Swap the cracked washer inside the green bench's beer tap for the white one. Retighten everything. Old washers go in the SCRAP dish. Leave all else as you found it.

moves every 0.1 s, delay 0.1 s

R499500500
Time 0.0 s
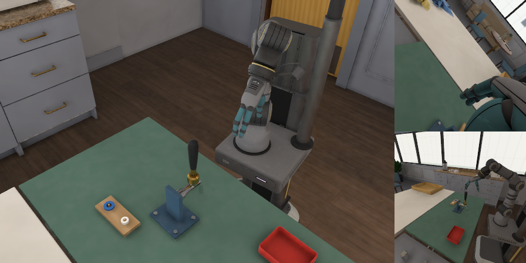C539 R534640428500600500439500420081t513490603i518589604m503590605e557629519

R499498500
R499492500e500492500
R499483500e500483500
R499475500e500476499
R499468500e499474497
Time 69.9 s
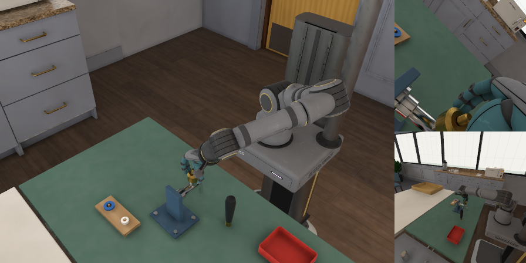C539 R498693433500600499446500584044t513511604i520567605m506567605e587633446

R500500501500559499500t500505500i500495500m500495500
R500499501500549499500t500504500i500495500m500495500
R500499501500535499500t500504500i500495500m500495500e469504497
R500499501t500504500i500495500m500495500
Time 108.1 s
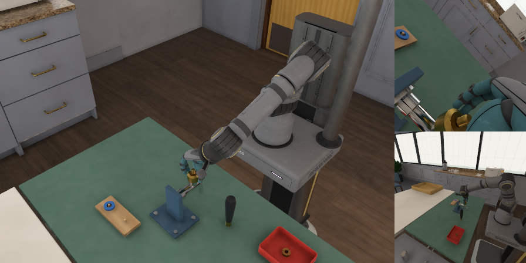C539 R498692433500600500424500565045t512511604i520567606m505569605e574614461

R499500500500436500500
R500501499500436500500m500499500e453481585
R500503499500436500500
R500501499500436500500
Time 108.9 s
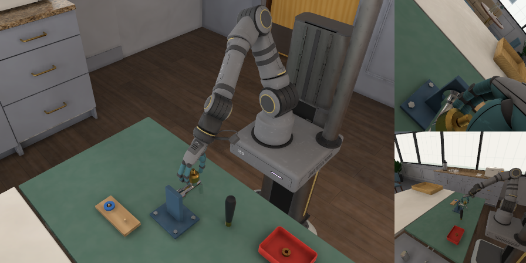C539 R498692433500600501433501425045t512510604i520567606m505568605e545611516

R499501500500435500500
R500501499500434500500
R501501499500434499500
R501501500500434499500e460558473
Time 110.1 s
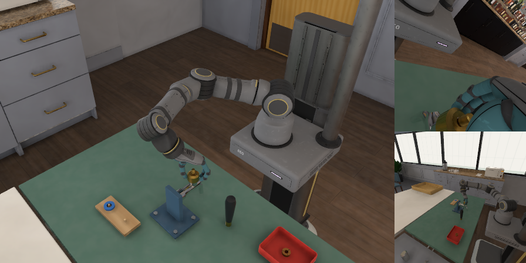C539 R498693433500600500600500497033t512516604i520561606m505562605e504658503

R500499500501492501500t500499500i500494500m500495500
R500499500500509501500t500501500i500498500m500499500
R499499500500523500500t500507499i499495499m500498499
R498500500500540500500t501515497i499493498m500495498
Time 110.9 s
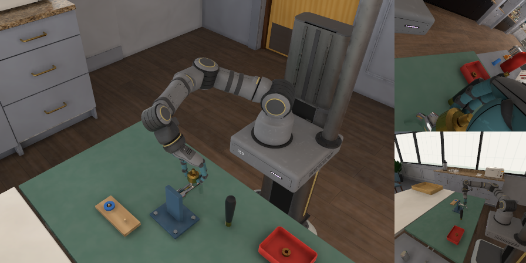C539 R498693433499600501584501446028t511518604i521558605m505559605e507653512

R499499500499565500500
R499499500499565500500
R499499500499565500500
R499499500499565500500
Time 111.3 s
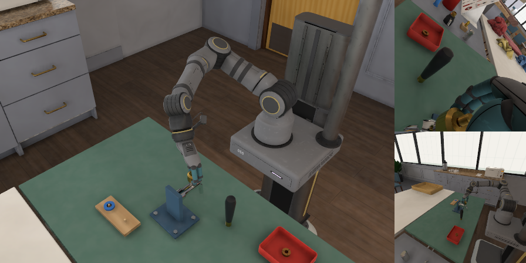C539 R498693433499600501513501401028t513518604i521558605m505559605e521638530

R499499501499565500500e567419475
R499499501499563500500e571425455
R499498500499562501500e576435436
R500498500499562501500
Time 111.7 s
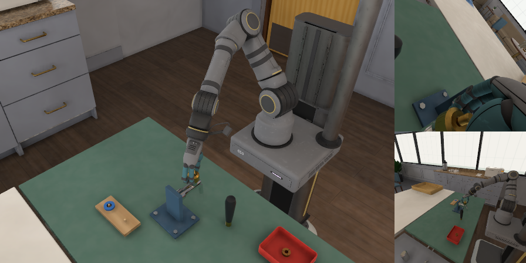C539 R498693433500600501448501415028t513518604i521558605m505559605e538617523

R500500500499563501500
R500501500499564500500
R500501500499565500500
R500500500500565500500
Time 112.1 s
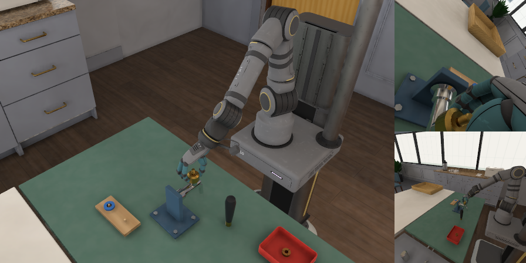C539 R498693433500600500404500474028t513518605i520558605m505558605e560604498

R500500500500565501500t502513497i498492498m500495498
R500500500500564501500t502511498e522522431
R501500500500564500500t502513497
R501500500499564500500t502515496i499491498m500494498e499531442
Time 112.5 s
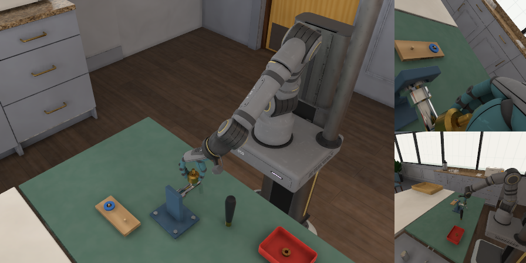C539 R498693433499600500413499550028t513517605i520558605m505558605e570608474

R501500500499564500500t502516496
R500500500500564500500i499490498m500493498
R500501499500562499500
R500501499500553499500
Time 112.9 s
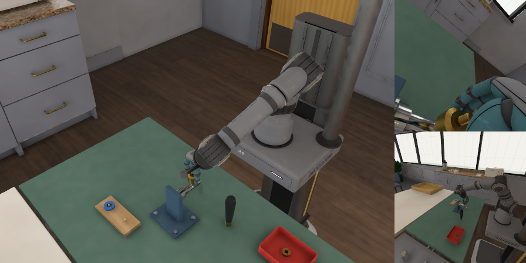C539 R498693433499600500473500596028t512518604i521558606m505558605e569619455

R500500500499542499500
R500500500499526499500
hold
R500500500500504500500
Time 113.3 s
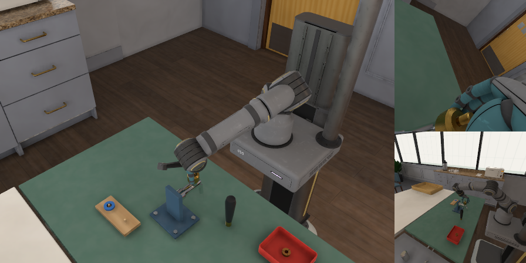C539 R498693433500600500521500598027t512518604i521558606m505559605e560629447

hold
hold
Rt502512497i498492498m500494498
Rt501505499i499497499m500498499
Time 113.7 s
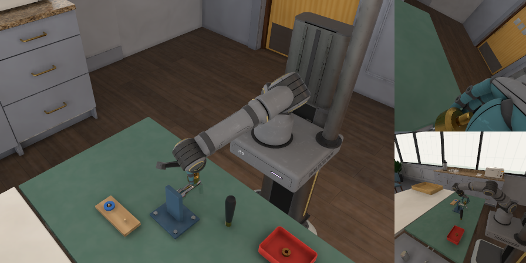C539 R498693433500600501522500597027t513518604i521558606m505559605e560629446

R500500500500489500500t500499500i500501500m500501500
R500500500500476500500t500499500i500501500m500501500
R499499500500459500500t500498500i500502500m500502500e524480516
R499499501500446500500t499498500i500502500m500502500
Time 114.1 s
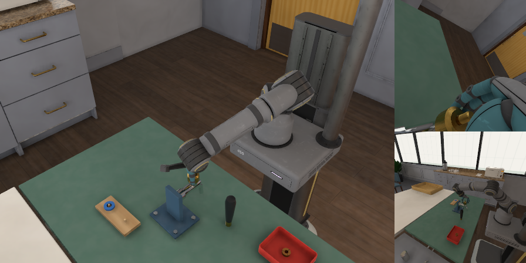C539 R498694433500600501506500600031t513517604i521561606m505560605e563628447

R499499501500439500500t499495500i500505500m500505500
R499499501500436500500t500495500i499508499m500507500e523464544
R499499500500436500500t500496500i499506499m500505500
R499500500500436500500i499503500m500503500e502465559
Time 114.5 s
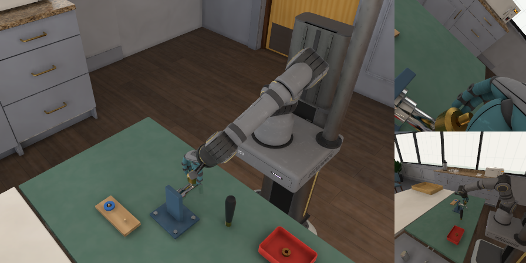C539 R498693433500600500438500579041t513512604i521567605m505566605e572617457

R499500500500436500500
R499500500500436500500
R499501499500435500500i500499500
R500502499500435500500e451492580
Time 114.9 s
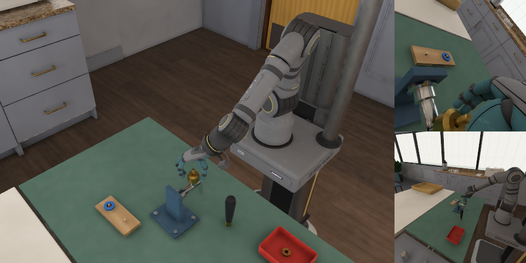C539 R498693434500600500401500513044t513511604i520568606m505568605e571606479

R500503499500436500500
R499499499500437500500
R499498500500437500500
R499500500500438500500
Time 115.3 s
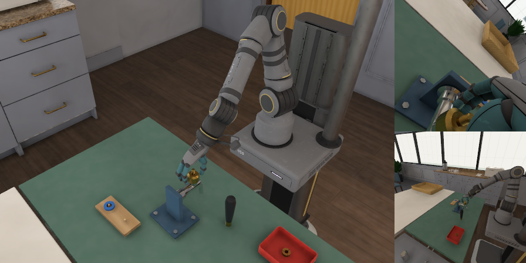C539 R498693433500600501420501440044t513511604i520568605m505568605e554605506

R498502500500437500500
R499502500500436500500
R500502500500435499500
R501501500499435499500e450579495
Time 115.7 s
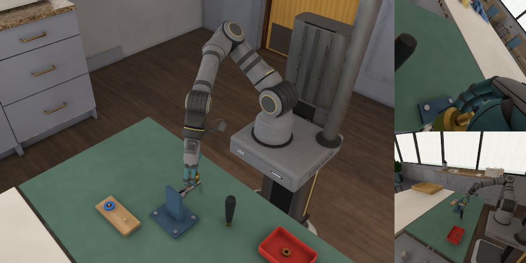C539 R498693433499600501483501401044t513511604i520568605m505568605e527630531

R501501499499435499500
R501501499499435500500
R501500499500435500500e471530452
R501500500500435500500t500502500i500498500m500498500
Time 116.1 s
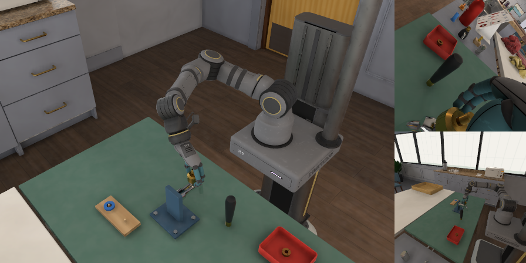C539 R498693433500600500557500418044t513511604i520568605m505568605e512653526

R501500500500435500500t500505500i500495500m500495500
R500500500500436500500i500495500
R500499500500445500500t500505500i500495500m500495500e496490451
R500498500501457501500t500504500i500495500m500495500
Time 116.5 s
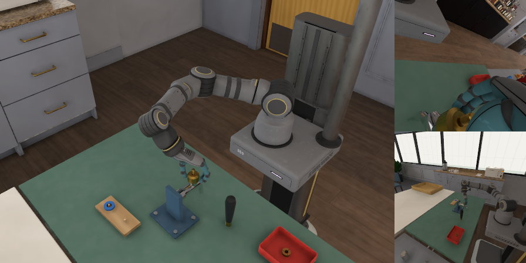C539 R498694433501600499598499482036t513515604i520563605m505563605e505659507

R500498501501474501500t500501500i500495500m500495500
R500498500501490501500t500499500i500495500m500495500
R500499500500507501500i500494500m500495500
R499499500500522501500t500503500i500498500m500499500
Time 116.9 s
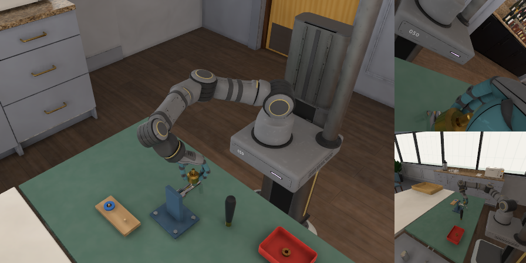C539 R498693433500600500599500511031t513515605i520559606m505558605e504656497

R499500500500538501500t501510499i499496499m500497499
R498500500500552500500t501516497i499494498m500495498
R499500500500561500500t502517496i498492497m499492497
R499500500499564500500t502518496i499490497m499491497e519485558
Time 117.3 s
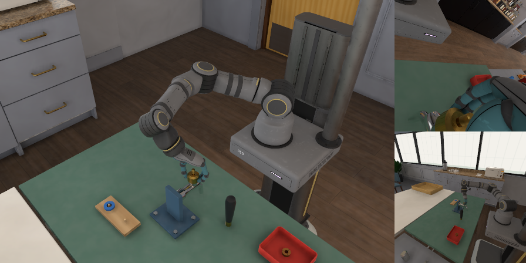C539 R498694433499600501590501456028t512517604i520558605m506558605e507653512

R499499500499565500500t502517496
R499499500499565500500i499490498m500491497
R499499501499565500500
R499499501499565500500e547443522
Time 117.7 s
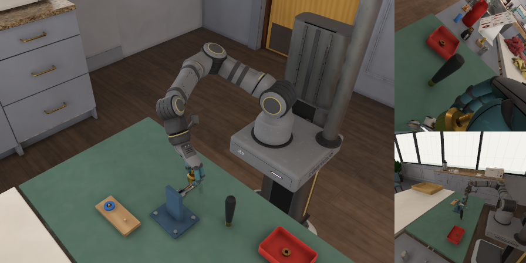C539 R498694433499600501534501406028t512517604i521558606m505558605e517642528

R499499501499565500500
R499499501499565500500e567418475
R500499501499565500500e575420452
R500499501499565500500e579433434
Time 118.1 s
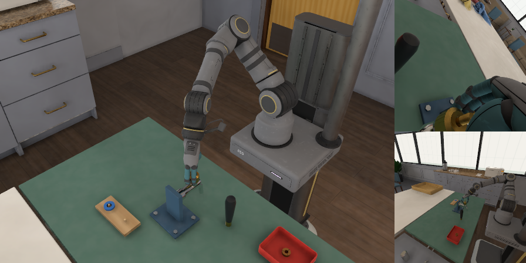C539 R498694433500600501458501409028t512518604i521558606m505558605e538617523

R500499500499565501500e576452424
R500500500499565501500
R500501500499565501500
R500500500499564501500
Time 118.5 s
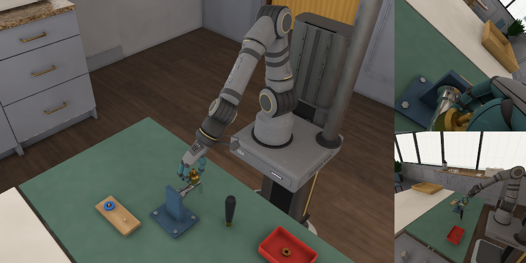C539 R498694433500600501410500456028t512517604i521558606m505558606e557605503

R500499500500564501500
R500499500500564500500t503514497i498491498m500491497e529515430
R501500500500564500500t503513498i498492498m500493498
R501500500499564500500e510528437
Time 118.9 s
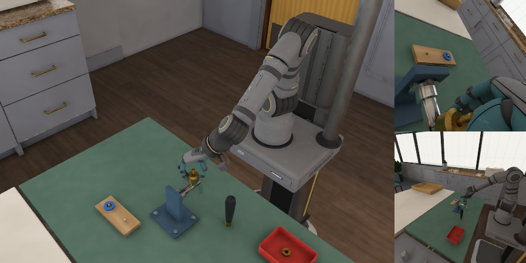C539 R498694433500600500405500532028t512517604i521557606m506558606e569606480

R501500500500564500500t503515497m499492497
R501500500500564500500t503517496i499491497m499491496e488534448
R501500499500564499500i499490497
R501500499500562499500e476538460
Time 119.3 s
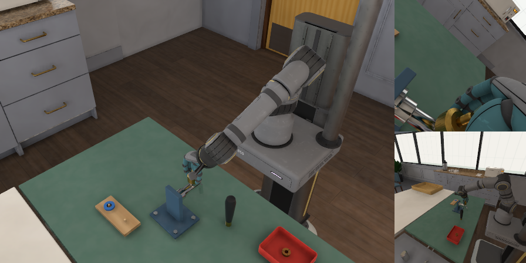C539 R498694434499600500464500593028t513517605i521558606m505558605e568619455

R501500499500554499500t502517496
R500500499500542500500
R500499499500526500500
hold
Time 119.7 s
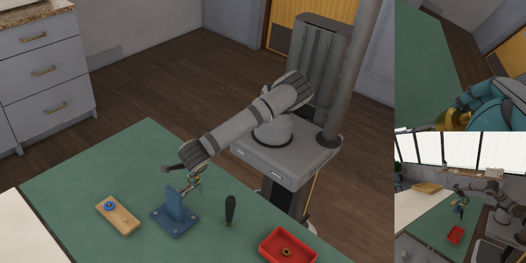C539 R498694433500600501518499598028t514518604i521558606m505558605e561629446

R500499500
hold
hold
R500500500500500500500
hold
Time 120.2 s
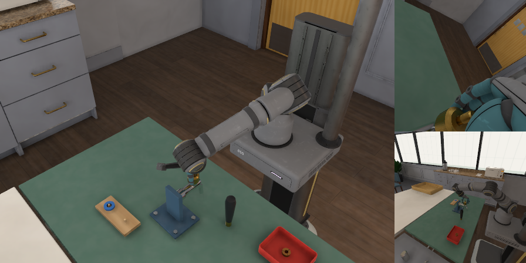C539 R498694433500600501522499598028t514518604i521558606m505558605e561630446

hold
hold
R499499500t500511498i498493498m500494498
R499499500499498500500t500502500i500498500m500498500
R499499500499489500500t500499500i500501500m500501500
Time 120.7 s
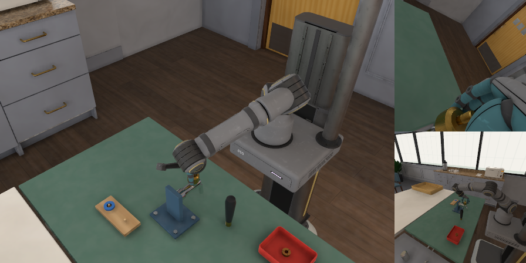C539 R498694433500600501523499597028t514518605i521559606m505558605e561630446

R499499500499476500500t500498500i500501500m500501500
R499499501500459500500t500498500i500502500m500502500e525479515
R498499501500446500500t500497500i500502500m500502500
R499499501500438500500t500494500i500507500m500507500e530465535
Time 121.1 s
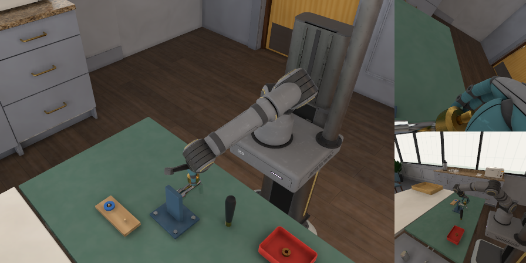C539 R498694433500600500492500600033t514516605i521562606m505561605e565627448

R499499501500435500500m500508500
R499499501500435500500t499497500m500506500e515463552
R499499501501435500500i499501500m500502500
R499500500501435500500e491468564
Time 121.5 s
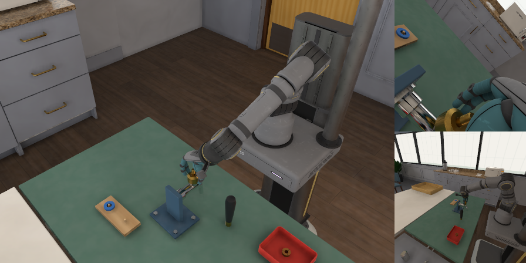C539 R498694434500600500424500565045t513511605i521568606m505568606e574615461

R499500500500436500500
R500501499500436500500
R500502499500436500500e447491584
R500503499500436499500
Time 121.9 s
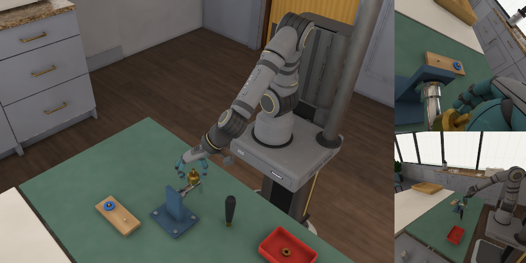C539 R498693433500600501400500493044t513511605i520567606m505568606e568604485

R499500499500436500500
R499499500499437500500
R499500500499438500500
R499501500500438500500
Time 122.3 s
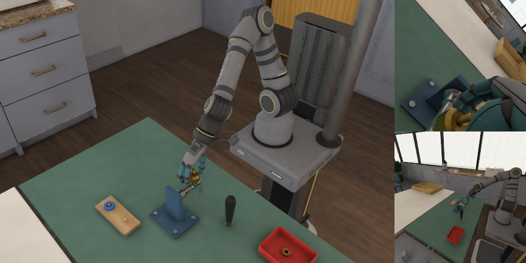C539 R498694433500600501440500420044t513511605i520567606m505568606e539615522

R499501500500436500500
R500501499500435500500
R500501499500434499500
R501501499500435499500e459561475
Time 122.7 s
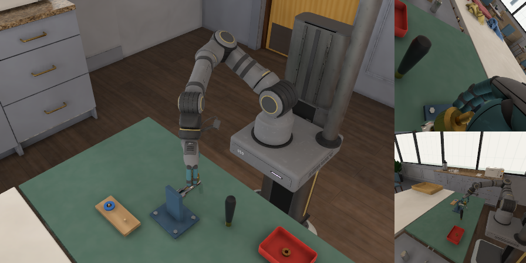C539 R498694433499600501503501400044t513511605i520567606m505568606e522639533

R501501500499435499500
R501501500499435500500
R501500500500435500500t500503500i500497500m500497500
R500499500500435501500t500506500i500494500m500495500e482510441
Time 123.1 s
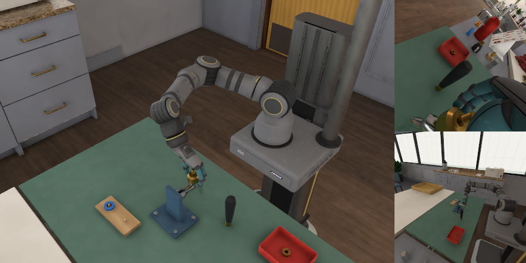C539 R498694433500600500572500431044t513511605i520567606m505568606e509657522

R500499500500436500500m500495500
R500499500500445500500t500505500i500493500m500494500e495491450
R500499500501457501500t500504500i500493500m500494500
R500498500501474501500t500499500i500492500m500494500
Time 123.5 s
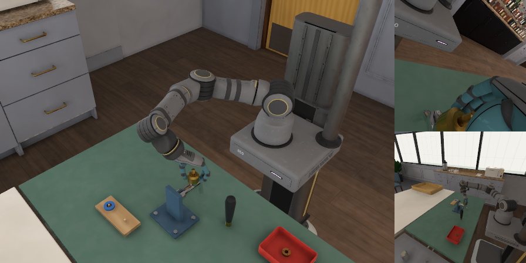C539 R498694433501600500600499496033t513516605i520560606m505562606e504659503

R500498500500490501500i500497499m500494500
R499499500500507501500t500506499i499495499m500498499
R499499501500521501500t501520496i498489497m500494497
R498499500500538501500t502531490i498484495m500488494
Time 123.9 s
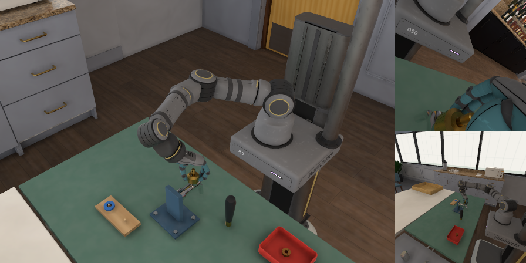C539 R499694433500600500600500506030t513516605i520558606m505558606e504656498

R499499500500552500500t504533488i497481494m500485494
R499499500500561500500t504533487i497480493m499484493
R499499500500564500500t505532488
R499499500499565500500e525478554
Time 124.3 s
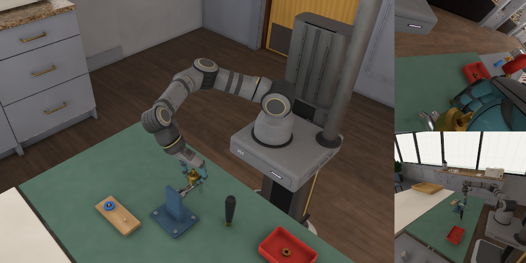C539 R498694433499600501586501448026t512519604i521557606m505558605e506654512

R499499500499565500500m500484494
R499499500499565500500
R499499501499565500500
R499499501499565500500
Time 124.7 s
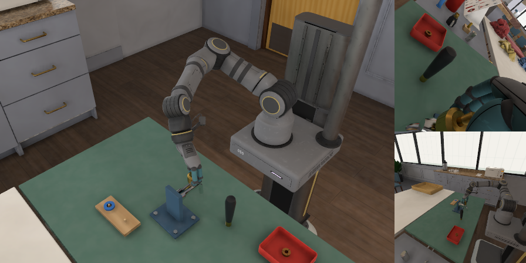C539 R498694433499600501515501401026t513519605i521557606m504557605e520638530

R499499501499564500500e566418476
R499499501499564500500e572422453
R499498501499564500500e575434436
R500498500499564500500e576450424
